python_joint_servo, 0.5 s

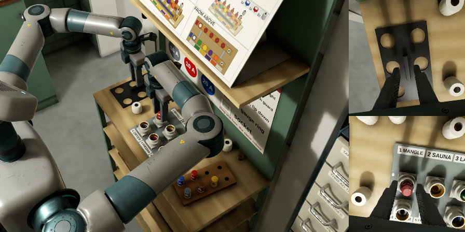R joints 96 1 -94 85 -84 87 -93, 572 117 57, 0 0 -100, -5 -100 0, 40. L joints 93 53 -92 104 -88 90 -133, 599 324 54, 1 0 -100, -6 -100 0, 30. Torso joints 640. Base. Camera 54 -696 1202, 37 52 -77, 81 -59 -1
right.servo_j([1.671, 0.019, -1.641, 1.485, -1.470, 1.514, -1.631])
right.gripper.move(0.040)
left.servo_j([1.631, 0.926, -1.597, 1.811, -1.539, 1.576, -2.318])
left.gripper.move(0.030)
torso.move(0.640)
base.move(0.000, 0.000, 0.000)

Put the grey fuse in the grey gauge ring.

right.servo_j([1.714, 0.064, -1.610, 1.545, -1.432, 1.547, -1.614])
left.servo_j([1.631, 0.925, -1.597, 1.812, -1.539, 1.576, -2.316])
